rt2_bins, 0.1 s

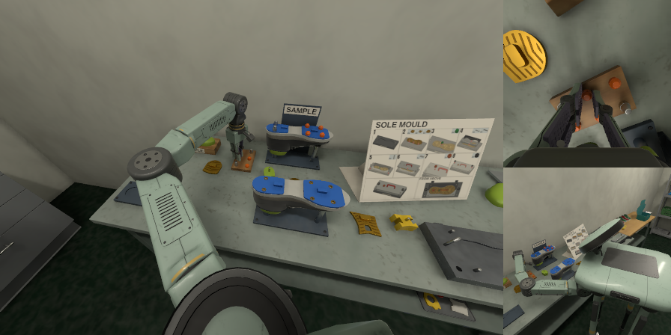R 833 -81 837, 0 0 -100, 64 -77 0, 17. Base. Head -12 45. Camera 236 -17 1349, 69 -15 -71, -21 -98 0

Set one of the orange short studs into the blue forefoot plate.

0 127 127 141 128 127 128 254 128 128 128 128 128
